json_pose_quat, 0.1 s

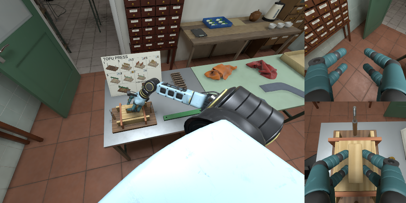R 480 -212 133, 31 52 -79, 86 -51 0, 20, tips 19 -18 130, 19 19 130, -19 19 130, -19 -18 131. L 490 450 399, 78 11 -62, 14 -99 0, 34, tips 19 25 131, 19 -25 131, -19 -25 131, -19 25 131. Base. Head -42 55. Camera 106 -48 758, 42 -38 -82, -67 -74 0
{"right": {"position": [0.480, -0.212, 0.133], "rotation": [0.159, -0.823, -0.468, -0.281], "gripper": 0.020, "thumb": [0.019, -0.018, 0.130], "index": [0.019, 0.019, 0.130], "middle": [-0.019, 0.019, 0.130], "ring": [-0.019, -0.018, 0.131]}, "left": {"position": [0.490, 0.450, 0.399], "rotation": [0.030, -0.896, -0.064, -0.438], "gripper": 0.034, "thumb": [0.019, 0.025, 0.131], "index": [0.019, -0.025, 0.131], "middle": [-0.019, -0.025, 0.131], "ring": [-0.019, 0.025, 0.131]}, "base": [0.000, 0.000, 0.000], "head": [-0.737, 0.965]}

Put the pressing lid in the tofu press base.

{"right": {"position": [0.480, -0.211, 0.125], "rotation": [0.159, -0.822, -0.468, -0.281], "gripper": 0.006, "thumb": [0.019, -0.007, 0.126], "index": [0.019, 0.001, 0.123], "middle": [-0.019, 0.001, 0.123], "ring": [-0.019, 0.001, 0.123]}, "left": {"index": [0.019, -0.026, 0.131], "middle": [-0.019, -0.026, 0.131], "ring": [-0.019, 0.026, 0.131]}, "head": [-0.736, 0.965]}
